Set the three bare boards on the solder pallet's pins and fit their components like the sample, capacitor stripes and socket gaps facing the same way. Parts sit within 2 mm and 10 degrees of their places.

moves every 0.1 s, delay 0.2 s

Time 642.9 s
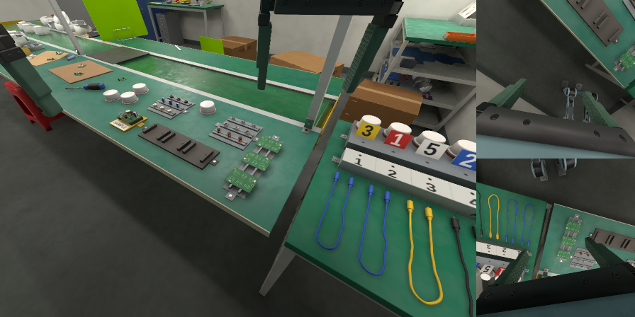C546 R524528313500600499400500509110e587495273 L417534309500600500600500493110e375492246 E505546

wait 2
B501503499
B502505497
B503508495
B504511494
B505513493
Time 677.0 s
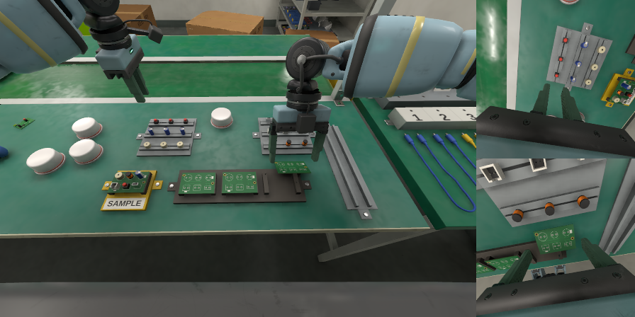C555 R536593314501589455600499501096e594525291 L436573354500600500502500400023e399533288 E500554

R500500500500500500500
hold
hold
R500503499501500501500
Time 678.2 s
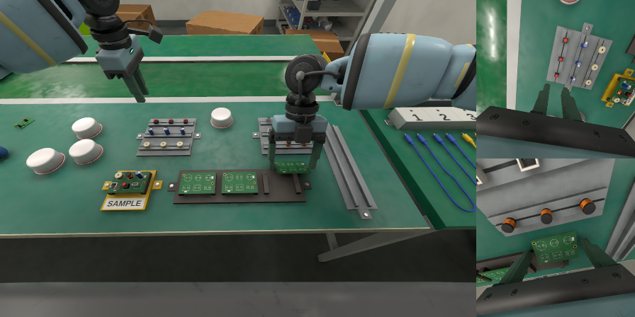C555 R536597312501591458600500501096e595527291 L436573354500600500502500400023e399533288 E500554

hold
hold
hold
R500500500500500500481
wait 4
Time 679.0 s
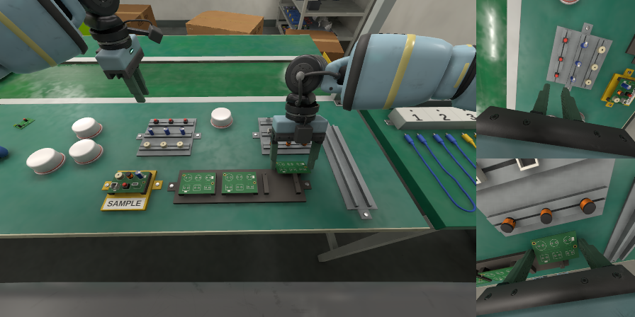C555 R536597312501591458600500501081e595527291 L436573354500600500502500400023e399533288 E500554

R500494503500500500495
R500486506
R500479506
R500477502
R500483500
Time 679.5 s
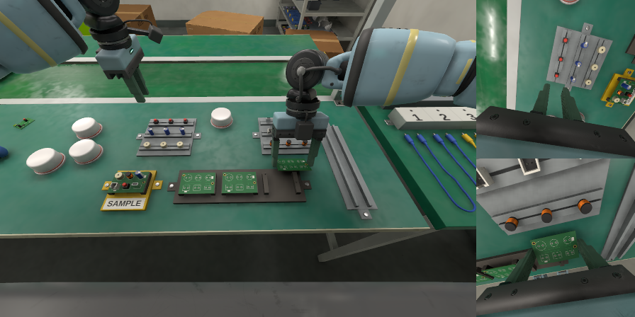C555 R536593314500591458600500501081e595524291 L436573354500600500502500400023e399533288 E500554

hold
hold
hold
R496499494504500500500e504491496
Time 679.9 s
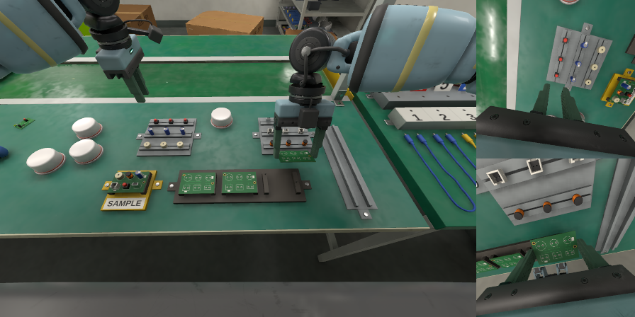C555 R536588314501591458600500501081e595522291 L436573354500600500502500400023e399533288 E500554

R492497488510500500500
R490497485515500500500
R489501483517500500500
R488503482518500501500
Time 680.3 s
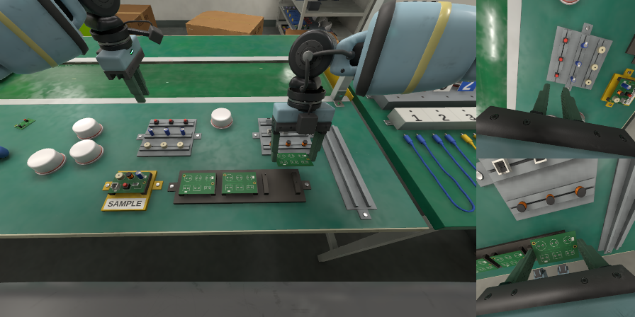C555 R533588310501595470600499501081e598518289 L436574354500600500502500400023e399533288 E500554

R488504482518500501500
R490503484514500501500
R491504487509500500500
R495509493505500500500
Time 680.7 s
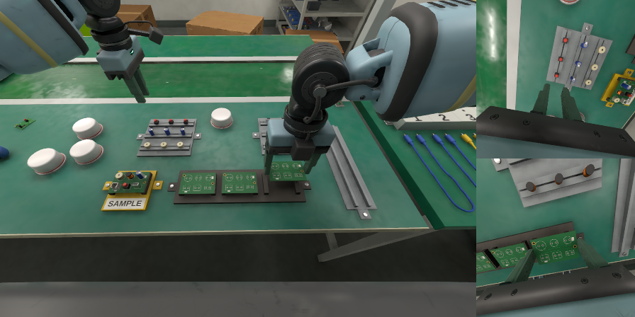C555 R528589303500600493600500501081e600514286 L436574354500600500502500400023e399533288 E500554

R498515498
R500511500
hold
R500500500
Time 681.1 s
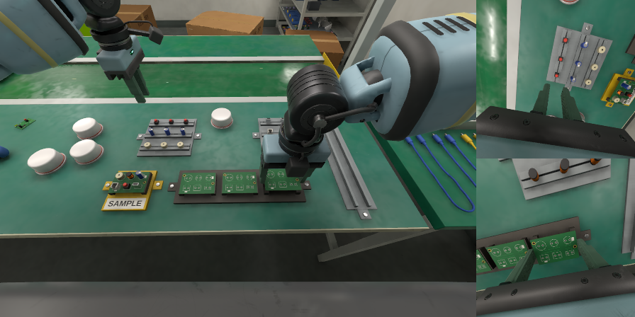C555 R527593301500600499600500501081e599514287 L436574354500600500502500400023e399533288 E500554

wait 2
R501501500
R501502500
R501503500e498499500
R500504500e498498500
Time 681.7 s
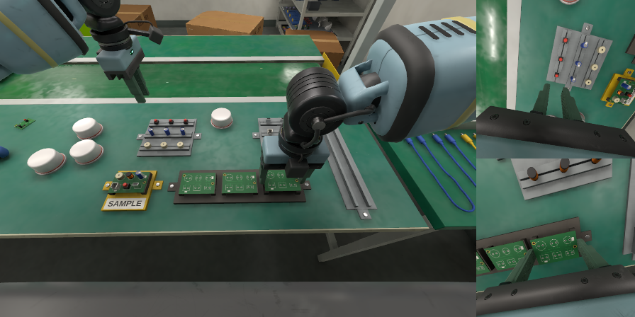C555 R527594301500600499600500501081e599514287 L436574354500600500502500400023e399533288 E500554

R500503500
R500503500
hold
hold
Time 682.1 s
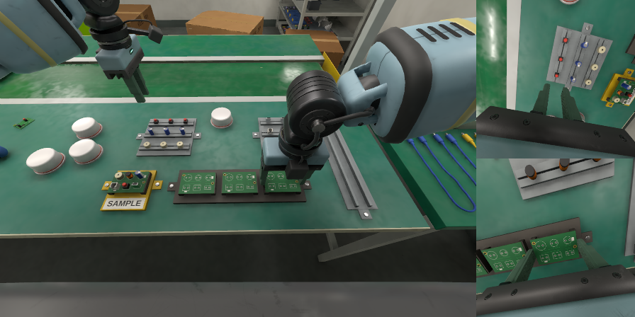C555 R527595301500600499600500501081e598513287 L436573354500600500502500400023e399533288 E500554

hold
R500501500500500500510
R500501500500500500508
hold
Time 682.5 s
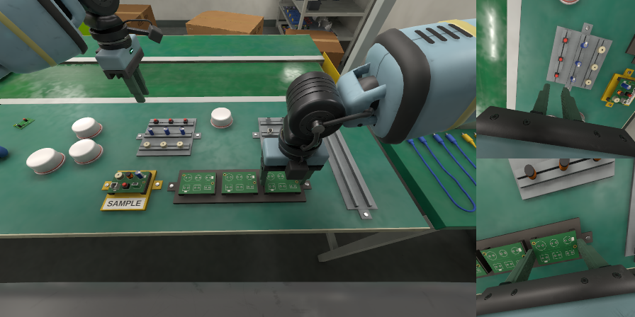C555 R527595301500600499600500501090e598514287 L436573354500600500502500400023e399533288 E500554

hold
R500493500
R500482500
R500479505500493500500
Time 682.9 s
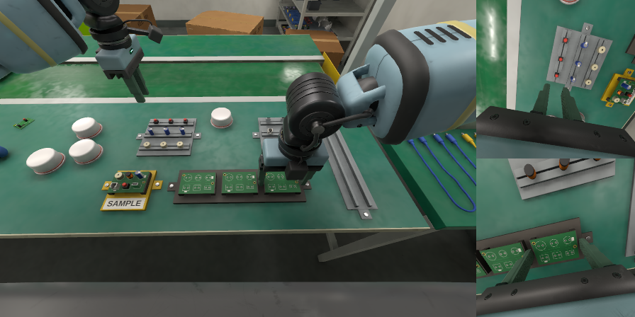C555 R527594301500600499600500501089e598513287 L436573354500600500502500400023e399533288 E500554

R499486514500480500500
R498493524499467500460e498515506
R497496530499456500460e500536511
R498499532500451500460e499541511 Le500498500
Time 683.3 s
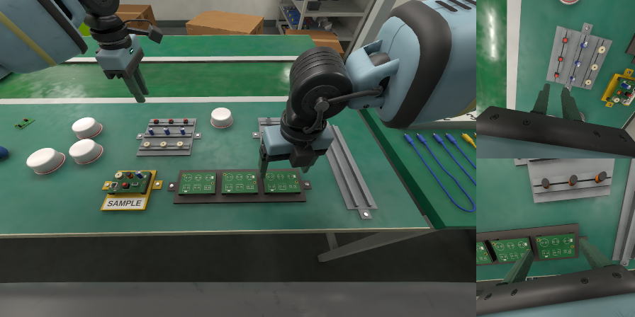C555 R527588305500600499598500521087e599512286 L436573354500600500502500400023e399533288 E500554

R499500532500450500460
R498501532500450500472
R497503531501450501500
R498507529501455501500
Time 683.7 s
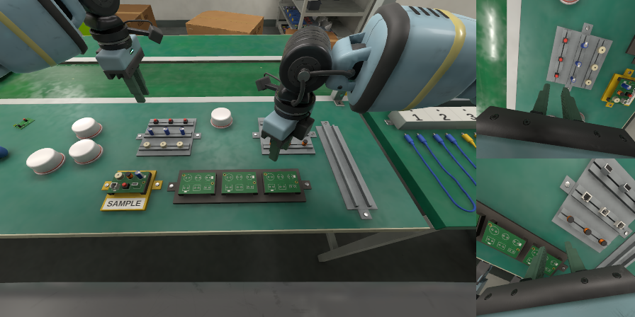C555 R526587320501600498552501585022e596526291 L436573354500600500502500400023e399532288 E500554

R498512525500464500500
R498513518500476500500
R499508509501488500500
hold
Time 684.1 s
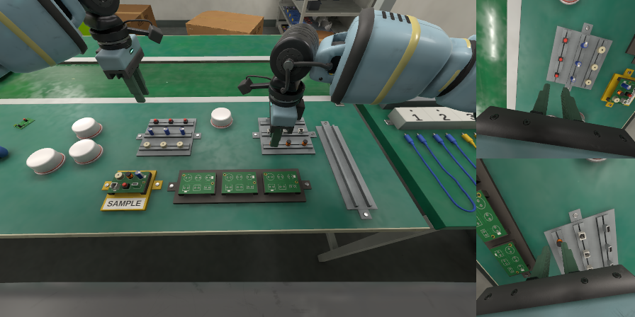C555 R525592330501600498502502600022e591531293 L436573354500600500502500400023e399532288 E500554

hold
hold
R500503500
R501506500
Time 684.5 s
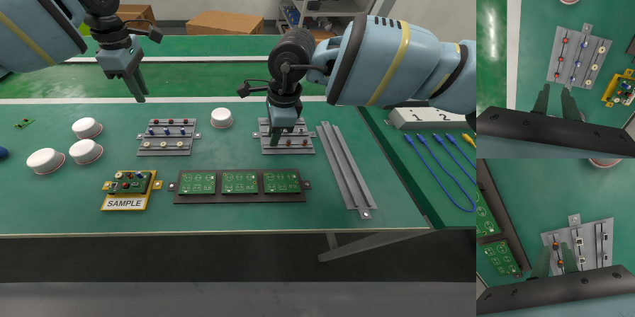C555 R525592331501600499499501600022e591531293 L436573354500600500502500400023e399532288 E500554

R501507499
R500507500
R500506500
R500504500
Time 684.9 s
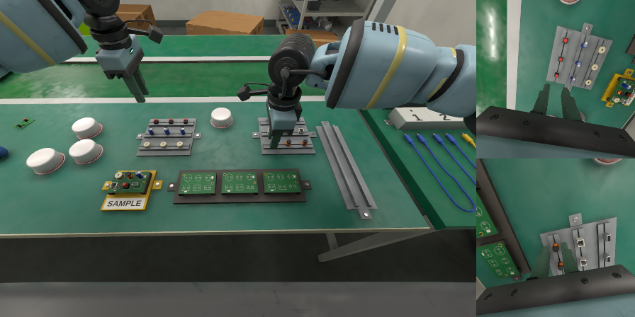C555 R525595331500600499499501600022e591532293 L436573354500600500502500400023e399532288 E500554

hold
hold
hold
R500500500499500500486
hold
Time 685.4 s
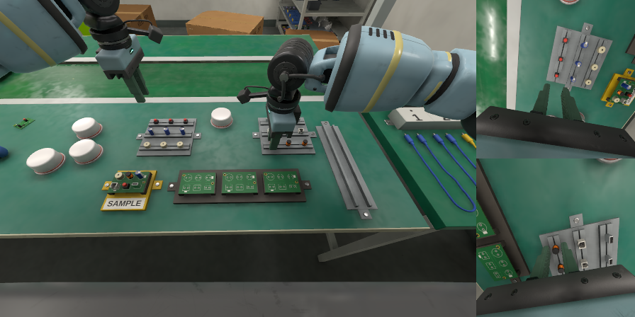C555 R525596331500600499499501600022e591533293 L436573354500600500502500400023e399532288 E500554

R500500500500500500500
hold
R500496500 L500502500
R500487500e500489499 L500504500
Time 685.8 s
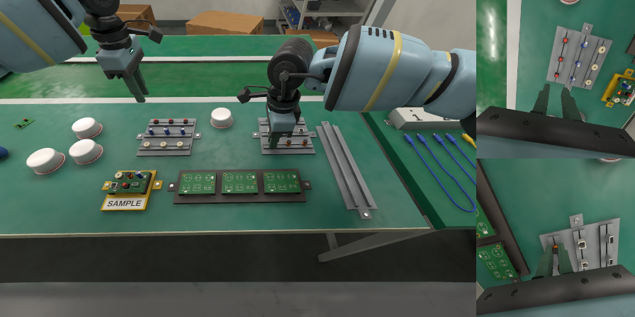C555 R525596331500600499499501600011e591533293 L436573354500600500502500400023e399532288 E500554

R495479497 L500507500
R485474491 L500508500
R473478485 L500510500
R462487479 L500510500
